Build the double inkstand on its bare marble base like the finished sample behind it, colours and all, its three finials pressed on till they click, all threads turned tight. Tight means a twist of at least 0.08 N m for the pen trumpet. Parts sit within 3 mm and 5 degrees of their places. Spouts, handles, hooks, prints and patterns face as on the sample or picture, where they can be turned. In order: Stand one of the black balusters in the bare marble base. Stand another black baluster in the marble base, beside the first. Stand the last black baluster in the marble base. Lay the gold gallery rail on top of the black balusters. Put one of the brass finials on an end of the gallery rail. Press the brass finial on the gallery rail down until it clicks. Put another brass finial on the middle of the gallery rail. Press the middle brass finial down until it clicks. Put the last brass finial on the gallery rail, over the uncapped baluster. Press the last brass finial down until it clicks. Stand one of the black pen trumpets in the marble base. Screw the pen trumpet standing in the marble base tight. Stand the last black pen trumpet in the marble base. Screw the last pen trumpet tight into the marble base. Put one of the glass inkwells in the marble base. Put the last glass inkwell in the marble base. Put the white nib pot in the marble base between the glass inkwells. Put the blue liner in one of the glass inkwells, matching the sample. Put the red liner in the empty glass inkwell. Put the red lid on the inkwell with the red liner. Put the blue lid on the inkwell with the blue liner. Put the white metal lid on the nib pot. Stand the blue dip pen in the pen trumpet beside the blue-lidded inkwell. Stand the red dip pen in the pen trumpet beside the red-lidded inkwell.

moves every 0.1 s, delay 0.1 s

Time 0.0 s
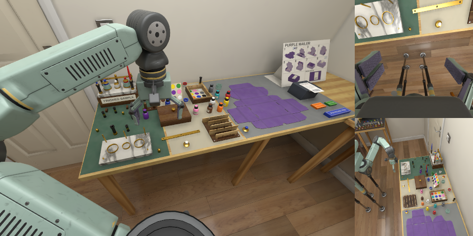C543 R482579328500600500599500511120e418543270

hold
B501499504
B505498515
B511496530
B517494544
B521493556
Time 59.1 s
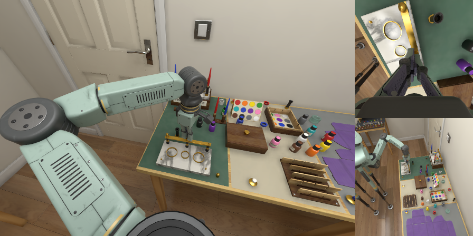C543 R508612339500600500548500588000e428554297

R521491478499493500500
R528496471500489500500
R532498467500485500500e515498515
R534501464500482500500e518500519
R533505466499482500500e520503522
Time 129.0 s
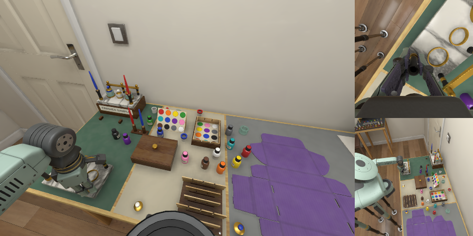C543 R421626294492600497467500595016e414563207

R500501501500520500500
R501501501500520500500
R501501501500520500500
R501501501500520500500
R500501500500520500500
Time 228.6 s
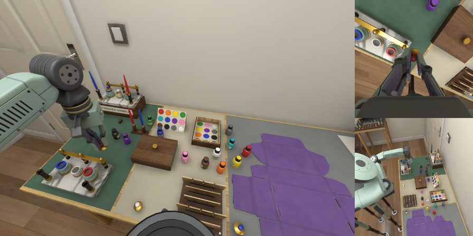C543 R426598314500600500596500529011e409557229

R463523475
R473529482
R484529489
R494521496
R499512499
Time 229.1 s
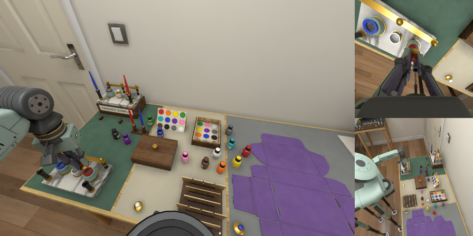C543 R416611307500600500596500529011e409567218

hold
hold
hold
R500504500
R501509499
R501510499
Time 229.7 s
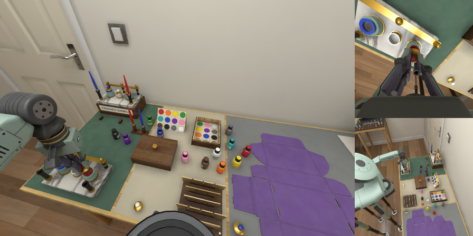C543 R416613307500600500596500529011e409568218

R500508500
R500507500500500501500
R500507500
hold
hold
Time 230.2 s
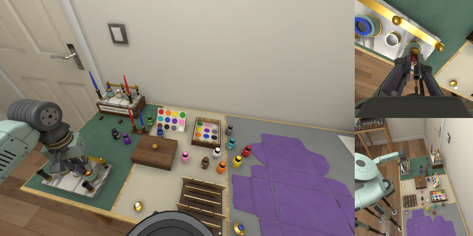C543 R416617307499600500596501529011e409570218

hold
R500500500500500500510
hold
hold
hold
hold
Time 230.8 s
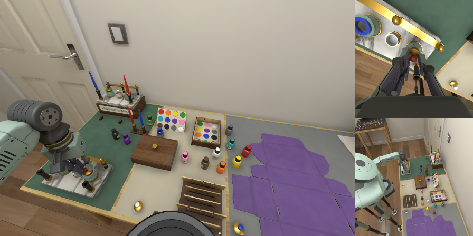C543 R416617307499600500596501529022e409570218

hold
R500497500
R500493500
R500487500
R500481500
R500481500
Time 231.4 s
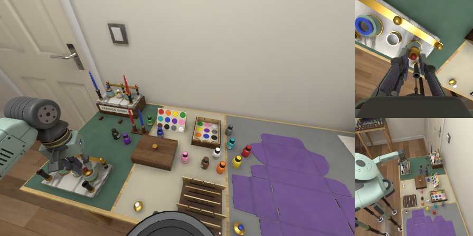C543 R416612307499600500596501529022e409567218

R500485500
R500491500
hold
hold
hold
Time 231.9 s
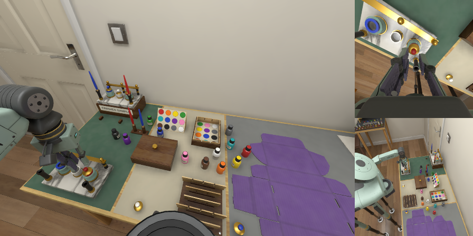C543 R416607307499600500596501529022e409565219

B498502500
B492508500
B484517500
B476525500
B469531501
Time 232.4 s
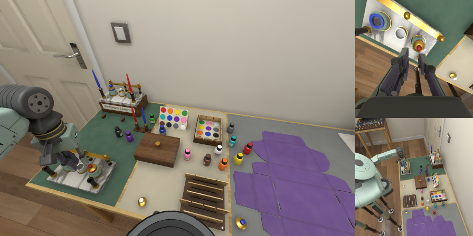C543 R416607307499600500596501529022e409565218

B465536501
B463538500
B462538500
B465535501
B469531501
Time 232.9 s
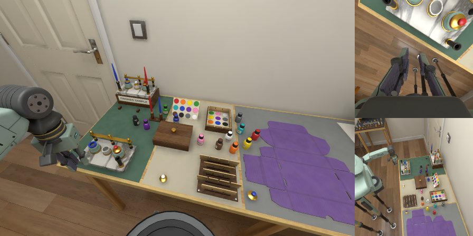C543 R416607307499600500596501529022e411565221

B476525500
B483517500
B492509500
hold
hold
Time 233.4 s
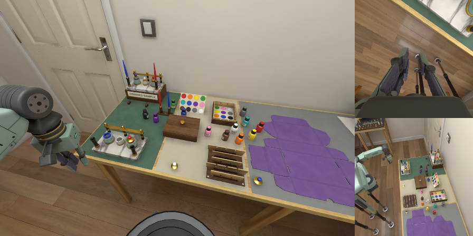C543 R416607307499600500596501529022e409565218

hold
hold
hold
hold
R507497500
R517494500500500500508
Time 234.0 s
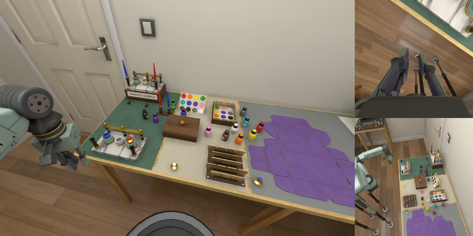C543 R416607307499600500596501529022e409565219

R532494500
R544496499
R553498499
R557499499
R557500500e499486519
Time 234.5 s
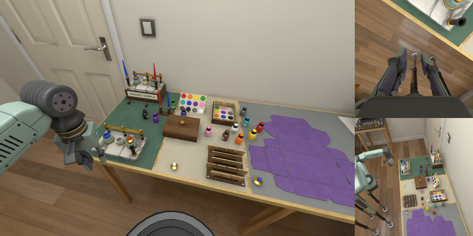C543 R440605306498600500596501529030e409561223

R559500500e500482524
R558500499e501482529
R559500499e502481534
R558500499e504479538
R558501500e506481545
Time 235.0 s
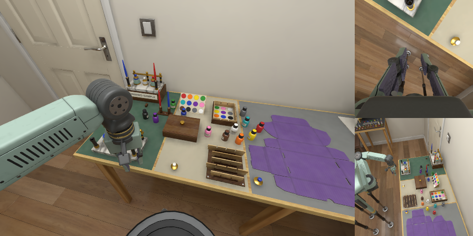C543 R467605306498600500596502529030e410550240

R558501500e506492555
R560501500e508501566
R559501500e514503571
R558501500e520503572
R559501500e529505575
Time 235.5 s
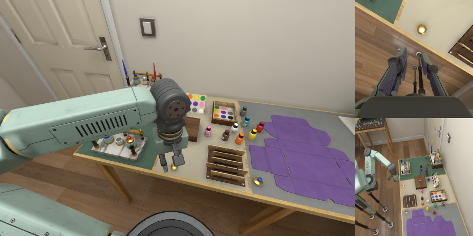C543 R501605305498600500596502529030e417547274

R559502500e536503571
R559502500e544502566
R557503499e549501558
R558504500e554505555
R558505500e556507549
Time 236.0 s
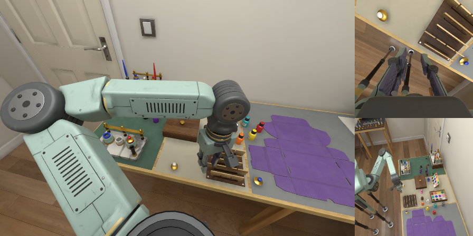C543 R529607305498600500596502529030e442548308

R558507500500500498500e558505540
R557508500e559513536
R557511500e560514530
R556515500
R551520500
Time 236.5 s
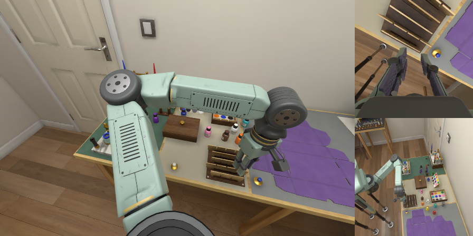C543 R561612304499600499596501529030e474552325

R543525500
R526525501
R511521501
R502512501
hold
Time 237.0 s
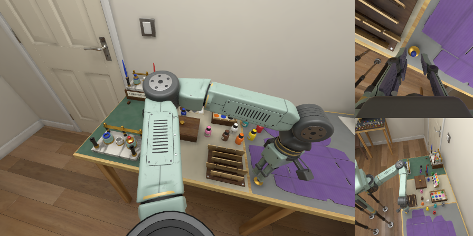C543 R574623304499600500596501529030e487556329

hold
hold
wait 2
R501500501
hold
hold
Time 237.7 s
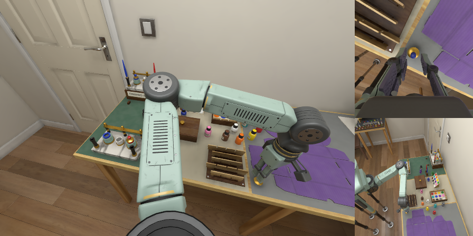C543 R574623304500600500596500529030e487556329

hold
R500507497
R500513495
R500516496
R500514498
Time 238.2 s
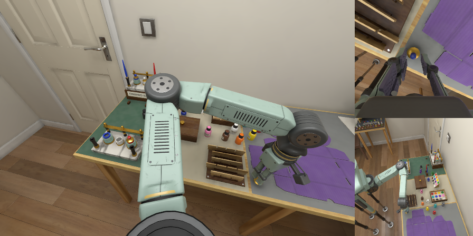C543 R574628303500600500596500529030e488558329

R500508499
hold
hold
R500500500500500500470
hold
hold
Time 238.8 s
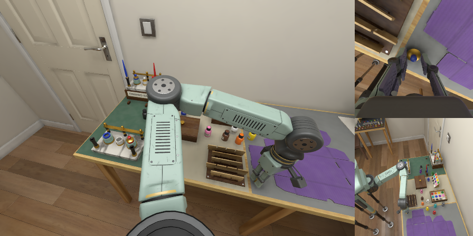C543 R574629303500600500596500529022e488559330

hold
hold
hold
hold
hold
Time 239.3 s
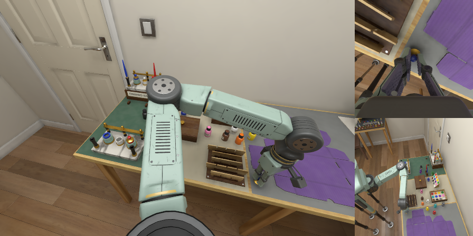C543 R574629303500600500596500529012e488559330

R500498501
R500491501
R498482501
R491470503
R482463505
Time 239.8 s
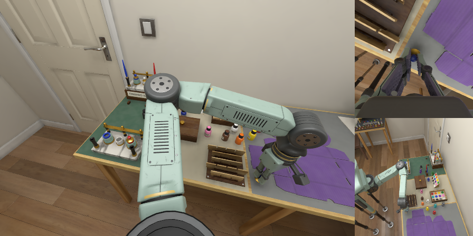C543 R571620304500600500596500529011e486556328

R469463509
R460470512
R453475514
R451481514
R448486516
